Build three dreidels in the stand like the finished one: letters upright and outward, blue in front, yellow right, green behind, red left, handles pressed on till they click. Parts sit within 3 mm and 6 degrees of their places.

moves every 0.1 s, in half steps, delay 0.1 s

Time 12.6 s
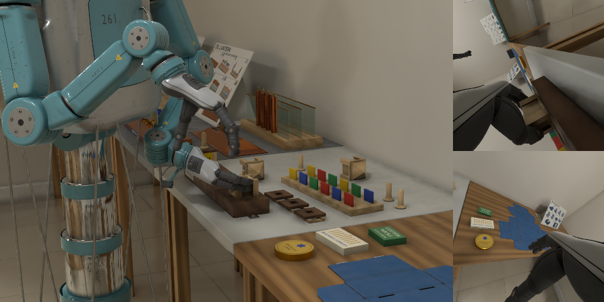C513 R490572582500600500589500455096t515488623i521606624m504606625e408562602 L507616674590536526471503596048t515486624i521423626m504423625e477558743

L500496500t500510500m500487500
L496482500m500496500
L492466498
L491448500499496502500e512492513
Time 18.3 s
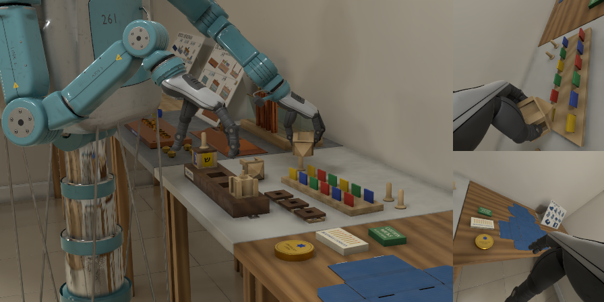C513 R490572582500600500589500455096t515488623i521606624m504606625e408562602 L546605731507596527402501520034t516478624i521430625m504430625e487526780

L363508470558568478500
L363508473554568469500
L364508476549568462500
L366508476544566457500
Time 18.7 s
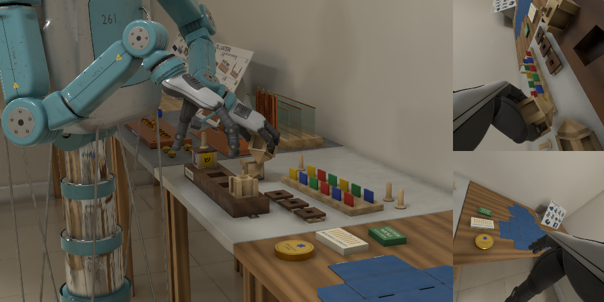C513 R490572582500600500589500455096t515488623i521606624m504606625e408562602 L519606726544574551424501565034t516478624i521430625m504430625e479531781

L371508479538562457500e442536491
L391510485527554460500
L416512489517544466500
L446522492512528477500
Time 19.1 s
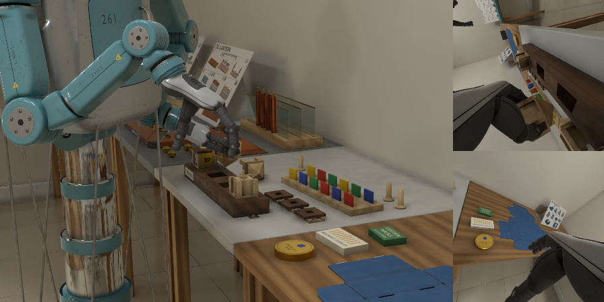C513 R490572582500600500589500455096t515488623i521606624m504606625e408562602 L496606722581543539457500590034t516478624i521430625m504430625e467538779

L469534495506516488500
L487536498
L496528498501502498500
L500516500500500500500
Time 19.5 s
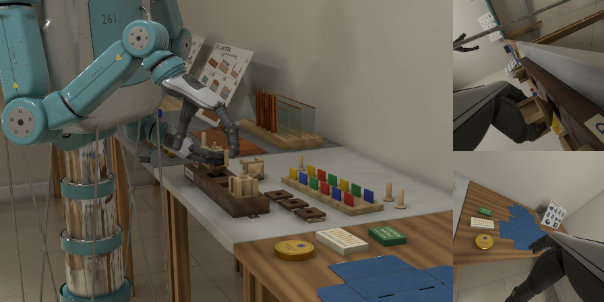C513 R490572582500600500589500455096t515488623i521606624m504606625e408562602 L490612721589534531467500594034t516478624i521430625m504430625e462543776

hold
Lt500482496
hold
hold
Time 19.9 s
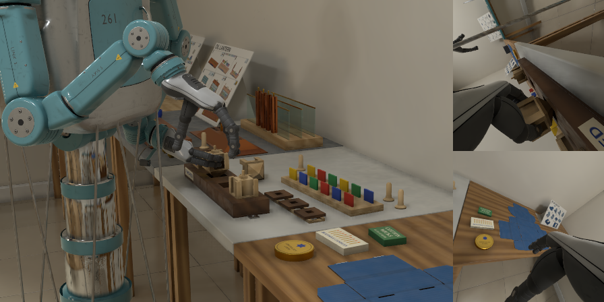C513 R490572582500600500589500455096t515488623i521606624m504606625e408562602 L490613721589534531467500594034t516478624i521430625m504430625e462544775

L502502501500502500500
L502506505499506502500
L501508507498508504500
L500510504
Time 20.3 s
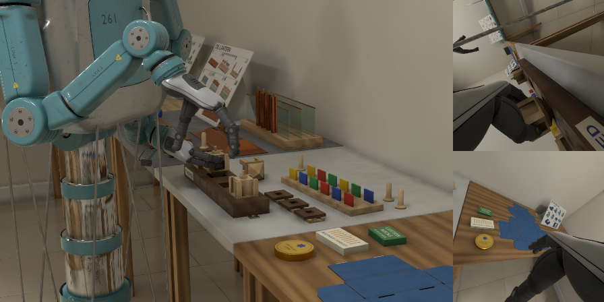C513 R490572582500600500589500455096t515488623i521606624m504606625e408562602 L490614721589535529469500595034t515478624i521430625m504430625e462543775

L500510500
L501510498498500499500
L500510500
L500512500
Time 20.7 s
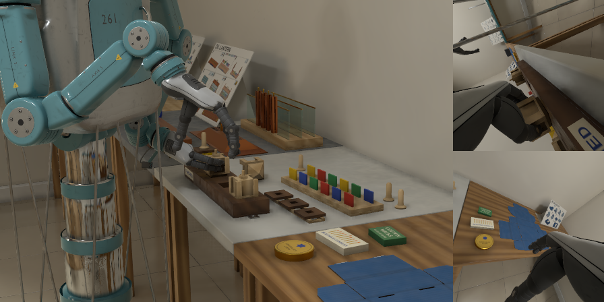C513 R490572582500600500589500455096t515488623i521606624m504606625e408562602 L490616721589536527471501596034t515478624i521430625m504430625e462544775

L500510500
hold
hold
L500500500502500501500t501485497i500510498m500506499
Lt500494499i500504499m500502499
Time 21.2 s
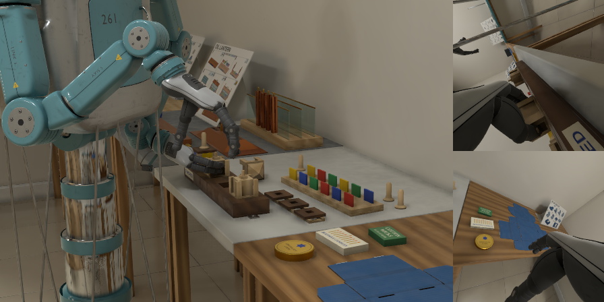C513 R490572582500600500589500455096t515488623i521606624m504606625e408562602 L490618721589536527471501596034t515478624i521430625m504430625e462545774

Lt500501500i500499500m500499500
Lt500501500
Lt500501500i500498500m500498500
Lt500502500i500498500m500498500
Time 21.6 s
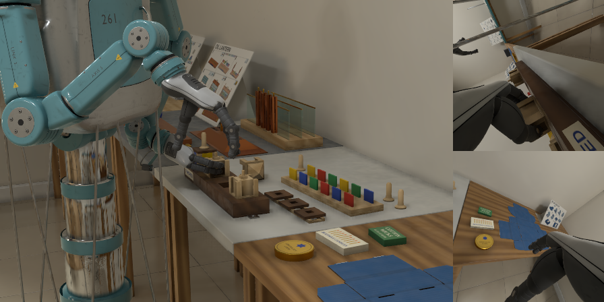C513 R490572582500600500589500455096t515488623i521606624m504606625e408562602 L490618721589536527471500596037t515480624i521428625m504429625e462544774

Lt500504500i500495500m500495500
Lt500511500i500489500m500489500
L500498500t500515500i500485500m500484500
L498496499t500514500i500485500m500485500
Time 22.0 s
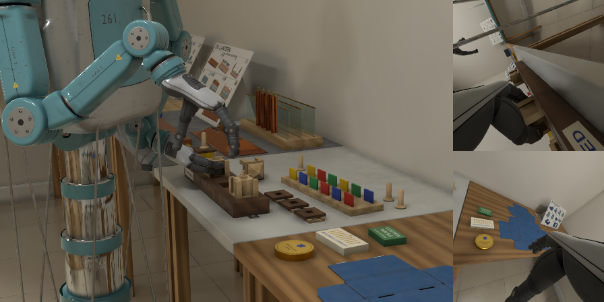C513 R490572582500600500589500455096t515488623i521606624m504606625e408562602 L490618721589536527471500596046t515484624i521423625m504424625e462544774

L496484500m500490500
L492468498
L492450498501498503500
L497440501498492508500
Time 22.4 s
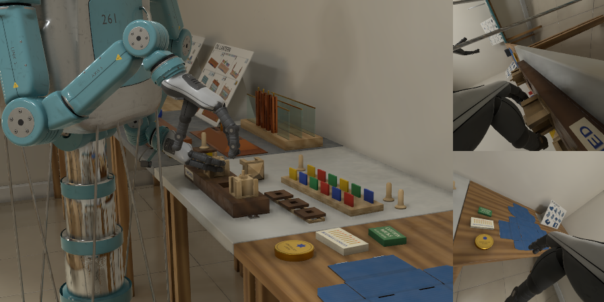C513 R490572582500600500589500455096t515488623i521606624m504606625e408562602 L489614721589536527471500596074t515498624i521409625m504409625e462543776

L521456511494480517500
L550478521488466528500
L578492531477450540500e550464517
L594498539466438548500
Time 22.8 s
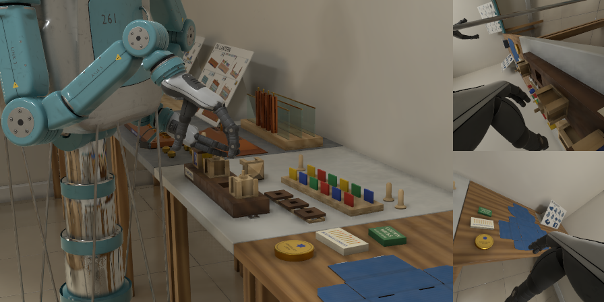C513 R490572582500600500589500455096t515488623i521606624m504606625e408562602 L493606724579548537458499591075t515498624i521408625m504408625e466536781

L595500546457430550500
L585500548449426548500
L568502548441426542500
L551504549436426533500
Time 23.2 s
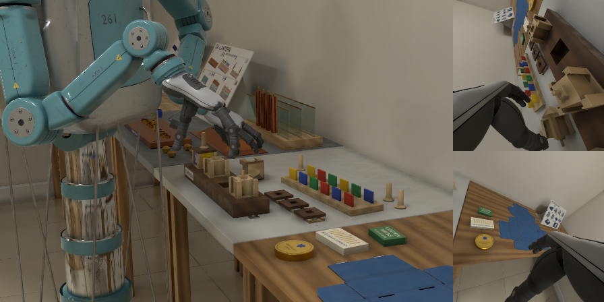C513 R490572582500600500589500455096t515488623i521606624m504606625e408562602 L511607733535582546420501560075t515498624i521408625m504408625e478524786

L529504549432426524500
L512506547429426515500
L494508542432430506500
L484508539438434498500
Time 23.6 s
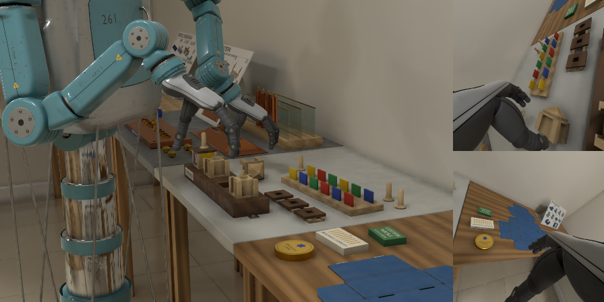C513 R490572582500600500589500455096t515488623i521606624m504606625e408562602 L517609742502600508400501510075t515498624i521408625m504408625e483509790

L480508530449444494500
L483508520462458492500
L488512510477474493500
L495514502488486496500
